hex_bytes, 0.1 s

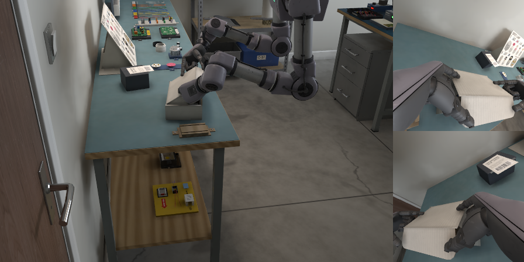R -11 647 1617, 15 48 -86, -93 37 4, 54, tips 15 1 126, 25 97 127, 5 43 69, -11 40 61, -27 38 56. L -11 647 1424, 16 48 86, 93 -37 3, 65, tips 15 8 124, 25 -101 126, 5 -44 74, -11 -40 66, -27 -38 60. Base. Camera 771, 0 51 86, 100 0 0

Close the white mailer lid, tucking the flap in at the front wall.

7DC8088157947EE75779B80D8348007F37CB80D8008017F17FF80D7EB8008008007D87EF8198698098AF5798007DA806802823807800800800800800800800800800800800800
